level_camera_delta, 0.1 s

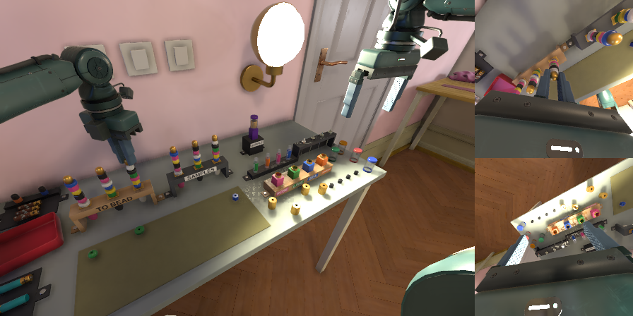R 303 177 436, 0 100 0, -96 0 -30, 110. L -269 285 388, 1 100 0, 95 -1 -30, 15. Base. Camera 1209, 0 59 81, 100 0 0

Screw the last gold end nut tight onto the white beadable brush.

R500500500 L500503501500501500485 B500500500
